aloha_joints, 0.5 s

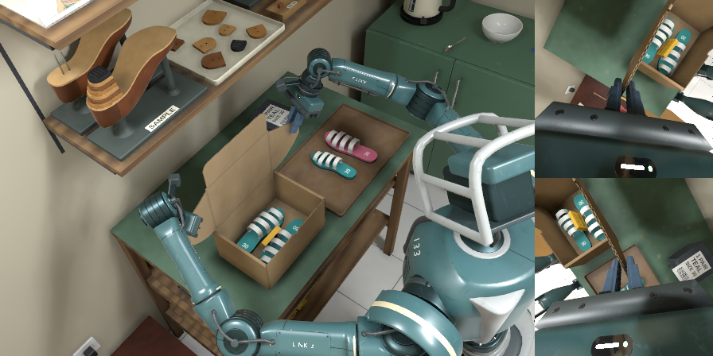R joints 89 32 -65 67 -90 90 -36, 612 -166 254, 20 37 -91, 94 -35 7, 12. L joints 82 35 -47 62 -100 101 -48, 614 255 257, 21 -35 -91, -94 -34 -9, 10. Torso joints 373. Base. Camera -31 607 1250, 45 -45 -77, -78 -62 -9
[1.437, 0.605, -0.826, 1.086, -1.752, 1.756, -0.833, 0.09, 1.559, 0.552, -1.135, 1.162, -1.562, 1.572, -0.623, 0.11, 0.373, 0.000, 0.000, 0.000]

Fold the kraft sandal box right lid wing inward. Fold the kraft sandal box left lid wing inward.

[1.380, 0.673, -0.805, 1.248, -1.718, 1.765, -0.748, 0.00, 1.538, 0.611, -1.130, 1.310, -1.556, 1.573, -0.532, 0.00, 0.373, 0.000, 0.000, 0.000]
